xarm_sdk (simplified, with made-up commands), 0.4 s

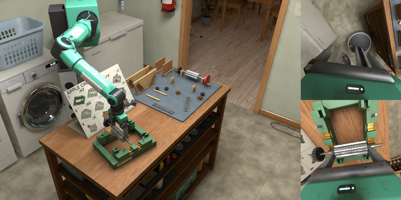R 161 -867 139, 1 0 -100, 45 -89 1, 102. L 352 278 429, -1 0 -100, 0 -100 0, 110. Base. Camera 69 -2018 1138, 18 80 -58, 98 -22 0
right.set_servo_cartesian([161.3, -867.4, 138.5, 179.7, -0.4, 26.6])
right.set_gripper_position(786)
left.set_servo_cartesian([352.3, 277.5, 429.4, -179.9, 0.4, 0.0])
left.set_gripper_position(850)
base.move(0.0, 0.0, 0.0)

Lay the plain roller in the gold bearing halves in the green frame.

right.set_servo_cartesian([161.0, -867.0, 107.2, 179.7, -0.3, 26.6])
right.set_gripper_position(703)
left.set_servo_cartesian([352.0, 278.1, 429.3, -179.9, 0.3, 0.0])
